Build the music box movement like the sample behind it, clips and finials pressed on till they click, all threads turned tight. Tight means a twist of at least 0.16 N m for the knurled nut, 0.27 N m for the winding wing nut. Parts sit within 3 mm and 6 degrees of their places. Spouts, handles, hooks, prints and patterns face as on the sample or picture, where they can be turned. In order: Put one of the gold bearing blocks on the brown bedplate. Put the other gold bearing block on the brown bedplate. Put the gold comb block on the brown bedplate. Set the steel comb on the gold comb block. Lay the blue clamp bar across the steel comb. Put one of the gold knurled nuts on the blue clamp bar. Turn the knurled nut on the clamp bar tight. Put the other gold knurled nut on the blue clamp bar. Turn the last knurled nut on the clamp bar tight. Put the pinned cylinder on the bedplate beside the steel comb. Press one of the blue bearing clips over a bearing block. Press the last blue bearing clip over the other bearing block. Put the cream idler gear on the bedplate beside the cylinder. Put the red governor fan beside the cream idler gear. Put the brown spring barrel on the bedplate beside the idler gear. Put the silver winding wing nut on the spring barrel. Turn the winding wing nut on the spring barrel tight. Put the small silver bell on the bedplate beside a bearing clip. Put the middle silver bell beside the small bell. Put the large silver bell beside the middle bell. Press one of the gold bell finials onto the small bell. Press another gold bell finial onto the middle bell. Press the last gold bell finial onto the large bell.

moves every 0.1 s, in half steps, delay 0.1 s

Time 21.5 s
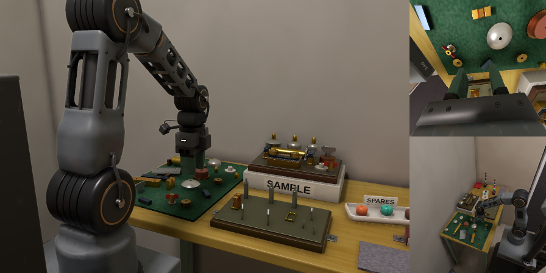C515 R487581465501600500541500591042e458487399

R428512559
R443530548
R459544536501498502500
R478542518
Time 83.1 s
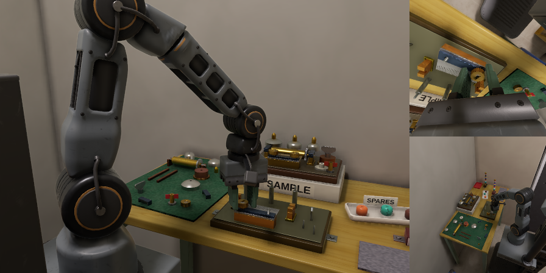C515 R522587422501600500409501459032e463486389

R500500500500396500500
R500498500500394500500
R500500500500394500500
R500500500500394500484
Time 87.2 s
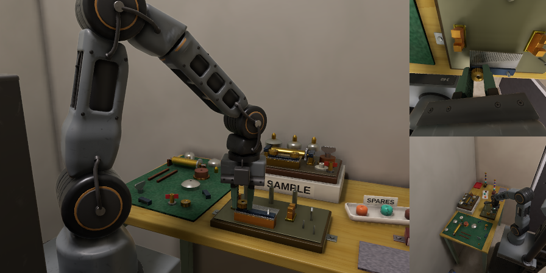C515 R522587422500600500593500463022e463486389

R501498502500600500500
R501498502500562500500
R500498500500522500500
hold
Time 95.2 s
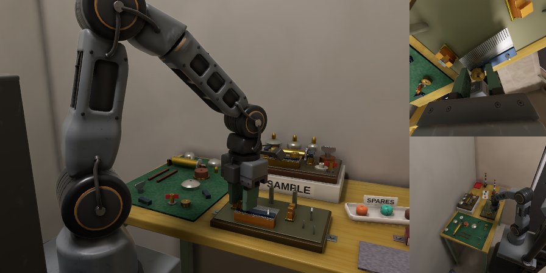C515 R522587422500600500565500424032e463486389

R499500498500414500500
R500500500500396500500
R501500502500396500500
R500500500500396500500
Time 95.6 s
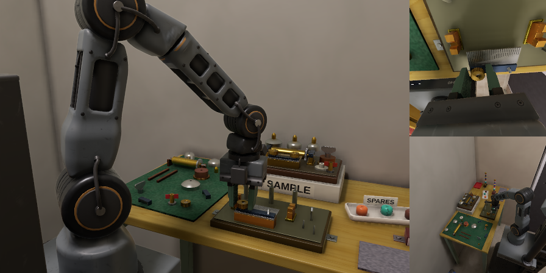C515 R522587422500600500599500484032e463486389

R500500500500394500500
R500500500500394500500
R500500500500396500500
R500500500500394500500
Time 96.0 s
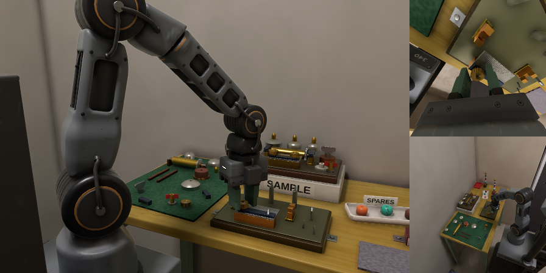C515 R522587422501600500581500559032e463486389

R500500500500396500500
R500500500500396500500
R500500500500396500500
R500500500500394500500
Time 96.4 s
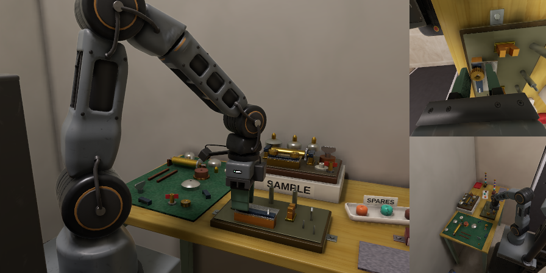C515 R522587422501600500516500599032e463486389

R500500500500394500500
R500500500500396500500
R500500500500396500500
R500500500500394500500
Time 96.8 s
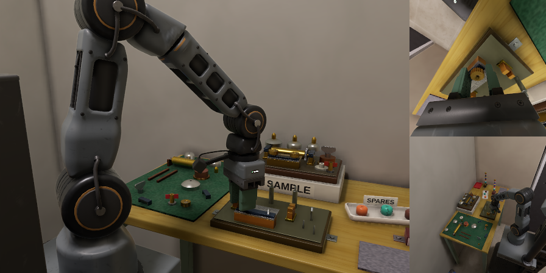C515 R522587422501600500442500581032e463486389

R500500500500394500500
R500500500500396500500
R500500500500394500500
R500500500500396500500
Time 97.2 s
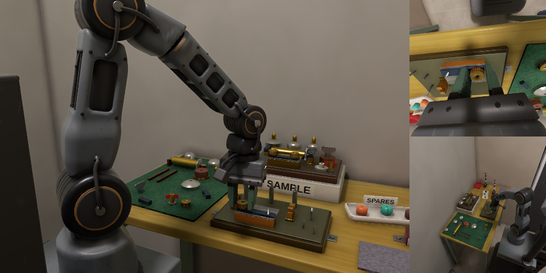C515 R522587422501600501401500516032e463486389

R500500500500396500500
R500500500499396498500
R500500500499394498500
R500500500500394500500
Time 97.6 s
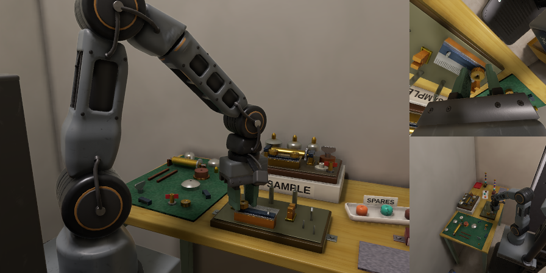C515 R522587422501600500419501442032e463486389

R500500500500394500500
R500500500500394500500
R500500500500396500484
R500500500500396500500
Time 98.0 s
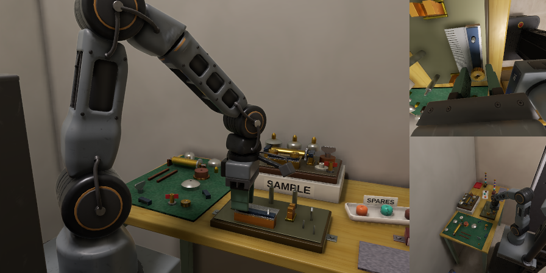C515 R522587422501600500484500401032e463486389

R500500500500404500500
R500498500500438500500
hold
hold
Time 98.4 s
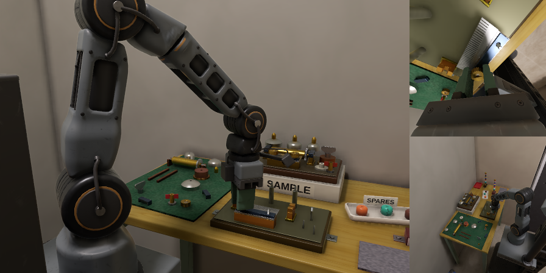C515 R522587422501600500531500405022e463486389

hold
hold
R501500502500500500490
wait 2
R501500502500544500500
R501500502500588500500
R501500502500606500500
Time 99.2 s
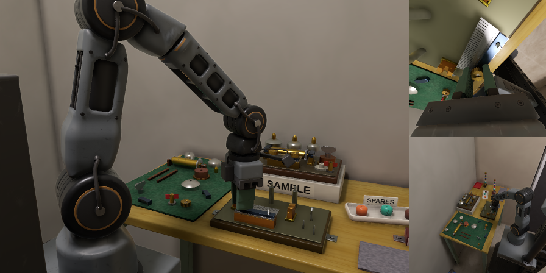C515 R522587422500600500510500400022e463486389

R501498502500606500500
R501498502500606500500
R501498502500604500500
R501498502500578500500
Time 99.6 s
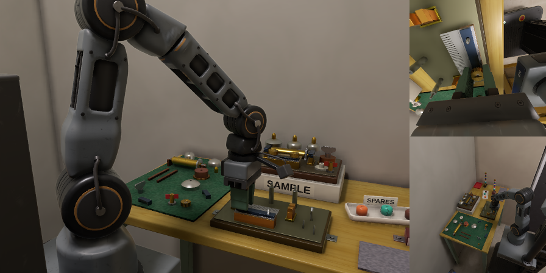C515 R522587422501600500437500422022e463486389

R500498500500552500500
R500498500500538500500
R500498500500536500500
R500498500500534500500
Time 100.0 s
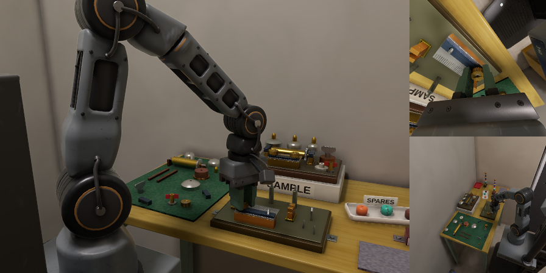C515 R522587422501600500412501452022e463486389

R500498500500538500500
R500498500500564500500
R500498500500590500500
R500498500500604500500
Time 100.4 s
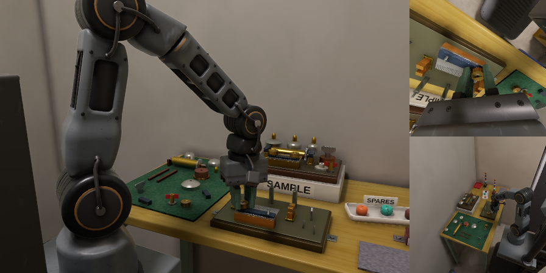C515 R522587422501600500400501491022e463486389

R500498500500606500500
R500498500500604500500
R500498500500604500500
R500498500500606500500
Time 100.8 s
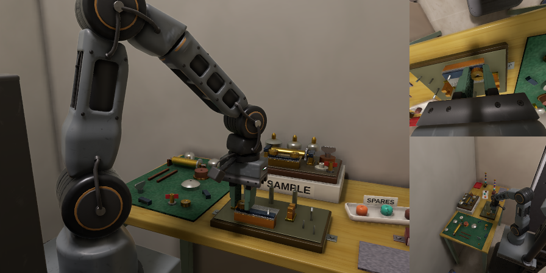C515 R522587422501600500423500563022e463486389

R500498500500606500500
R500498500500606500500
R498498501500606500500
R498498501500606500500
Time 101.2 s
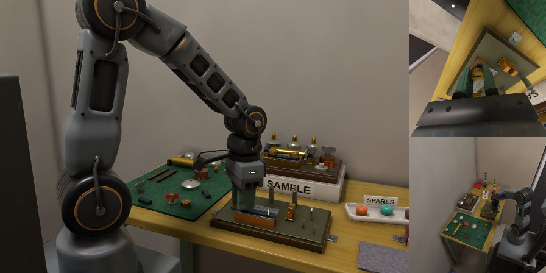C515 R522587422501600500490500600022e463486389

R498498501500604500500
R498498501500604500500
R498498501500604500500
R498498501500606500500
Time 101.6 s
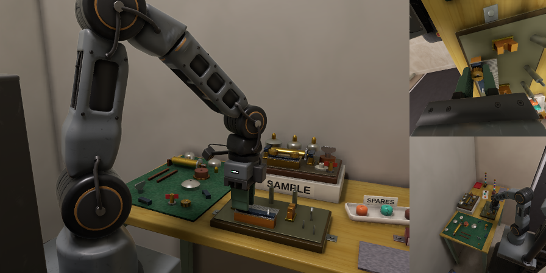C515 R522587422501600500563499577022e463486389

R499498503500600500500
R499498503500576500500
R499498503500550500500
R499498503500538500500
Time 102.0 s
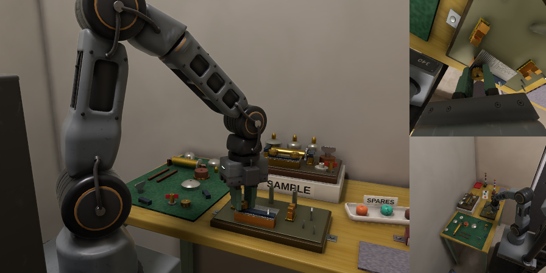C515 R522587422501600500597499525022e463486389

R499498503500536500500
R499498503500534500500
R499498503500538500500
R499498503500562500500
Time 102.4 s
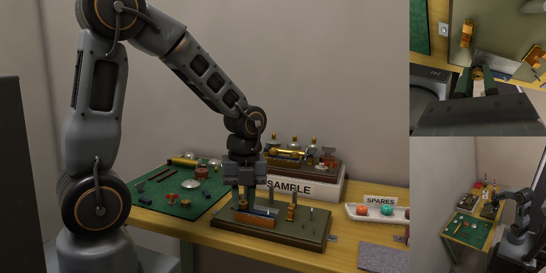C515 R522587422501600500600499498022e463486389

R501498502500590500510
R501498502500602500500
R501498502500598500500
R498498501500562500500
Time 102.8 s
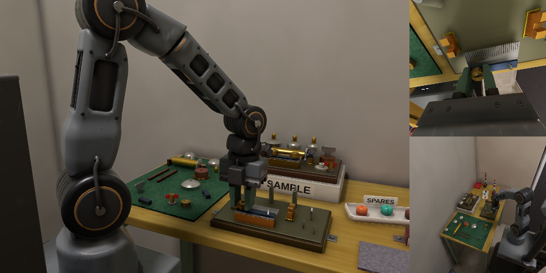C515 R522587422501600500578500438031e463486389

R498500501500524500500
hold
hold
hold
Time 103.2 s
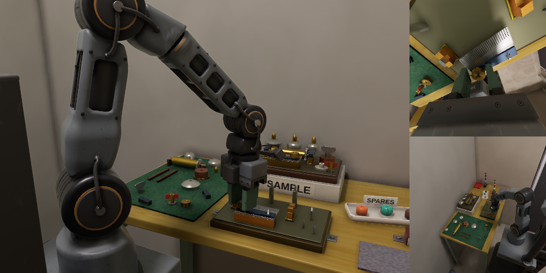C515 R522587422501600500565500424032e463486389

hold
R500500500500456500500
R500500500500412500500
R500500500500396500500
R500500500500396500500
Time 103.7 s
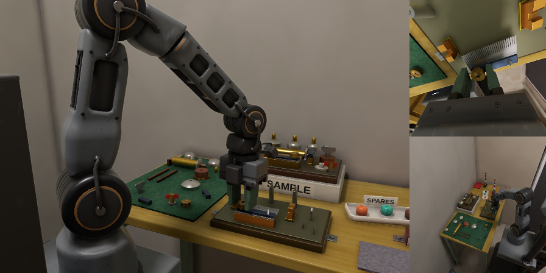C515 R522587422501600500590499457032e463486389

R500500500500396500500
R500500500500396500500
R502500499500398500500
R502500499500396500500
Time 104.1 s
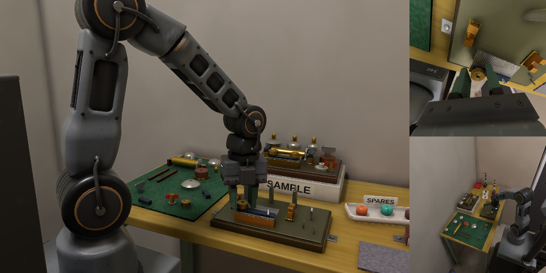C515 R522587422501600500595499532032e463486389

R500500500500396500500
R500500500500396500500
R500498500500394500500
R500498500500396500500
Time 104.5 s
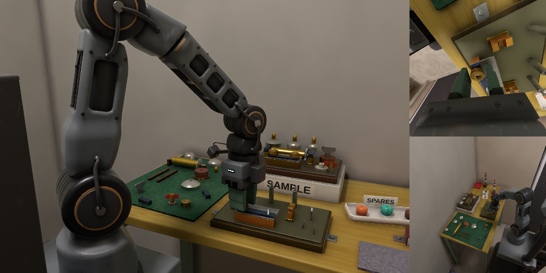C515 R522587422501600500545499589032e463486389

R500500500500398500500
R500500500500396500500
R500500500500394500500
R500500500500394500484
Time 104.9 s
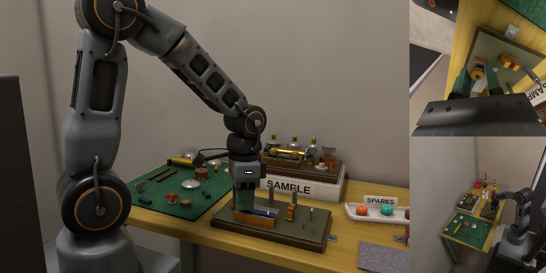C515 R522587422501600500470500595032e463486389

R500500500500396500500
R500500500500404500500
R500500500500438500500
R500500500500476500500
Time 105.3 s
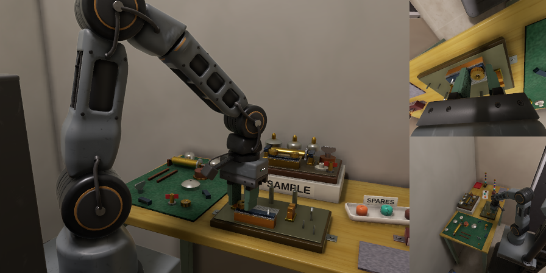C515 R522587422500600501414500552029e463486389

hold
hold
hold
hold
R500500500500544500490
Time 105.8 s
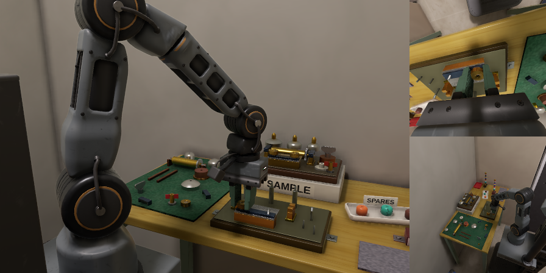C515 R522587422500600501412500548022e463486389

R500500500500588500500
R500500500500604500500
R500500500500602500500
R500500500500604500500
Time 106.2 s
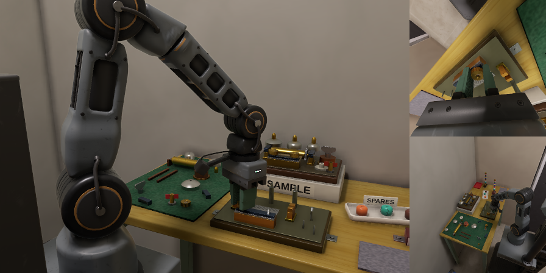C515 R522587422501600501464500593022e463486389

R498500501500606500500
R498500501500604500500
R498500501500604500500
R498500501500606500500
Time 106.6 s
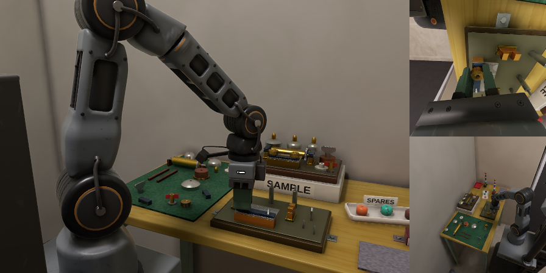C515 R522587422501600500540499592022e463486389

R498500501500606500500
R498500501500604500500
R499500503501600502500
R500500500500474500500
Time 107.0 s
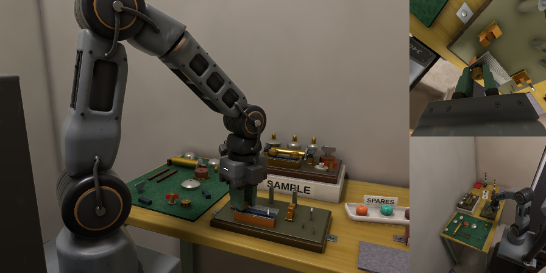C515 R522587422501600500592499540022e463486389

hold
hold
hold
hold
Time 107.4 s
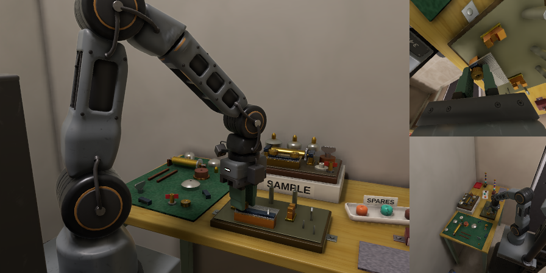C515 R522587422501600500577499564022e463486389

hold
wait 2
R500500500500516500500
R500500500500532500500
R500500500500538500500
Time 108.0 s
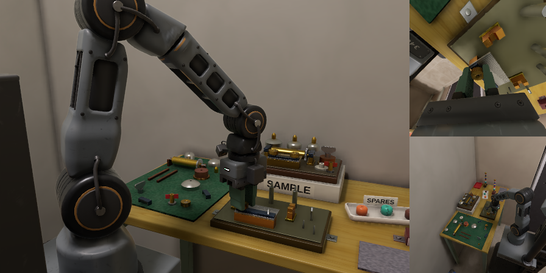C515 R522587422501600500583499556022e463486389

R500500500500536500500
R500500500500524500500
hold
hold
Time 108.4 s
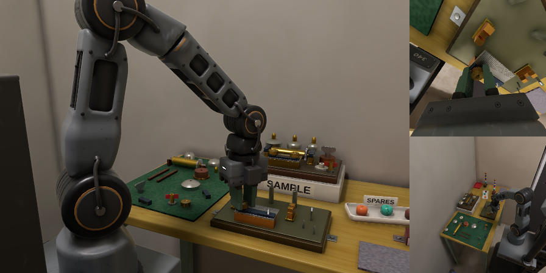C515 R522587422501600500591499542022e463486389

R500500500500502500510
hold
hold
hold
hold
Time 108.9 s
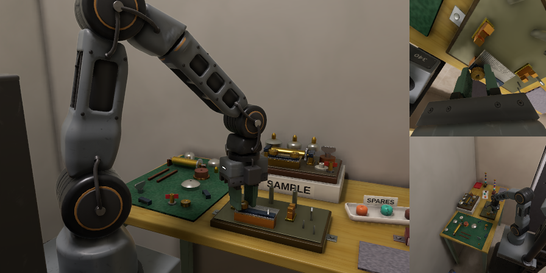C515 R522587422501600500591499541032e463486389

hold
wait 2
R500490500
R498478501500500500505
R491460508500494500500
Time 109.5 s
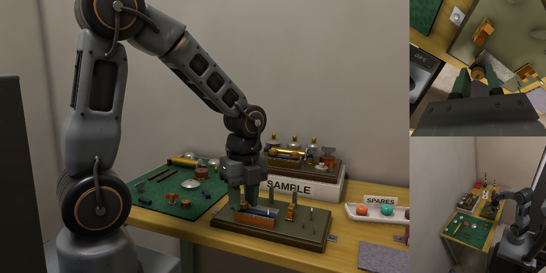C515 R522585422501600500591499541032e461485388

R479448516500486500500
R456456532500472500500
R435474548500460500500
R425490554500454500500
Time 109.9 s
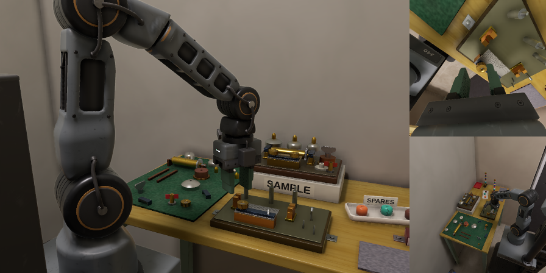C515 R515576427501600500584499554037e453485384

R424498555501454502500
R424502555501454502500
R422508556498454501500
R429524552500454500500
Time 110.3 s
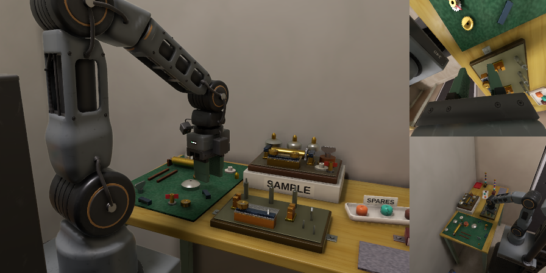C515 R498576439501600500561499579037e451485382

R439544546501454502500
R461560529501454502500
R481564514501456502500
R493550504501468502500
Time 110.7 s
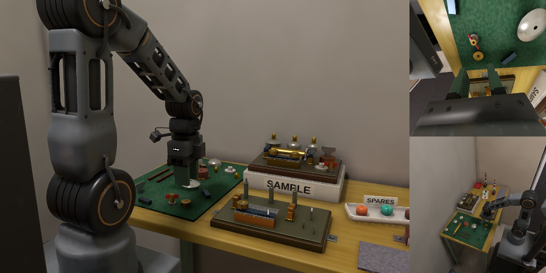C515 R487586447501600500531499595037e454485389

R498532501501480502500
R499514498500490500500
hold
R500500500
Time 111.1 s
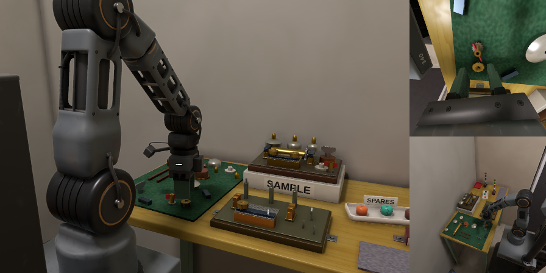C515 R487591447501600500517500598037e456485392

hold
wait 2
R500506500
R500514500501500502500
R501526502
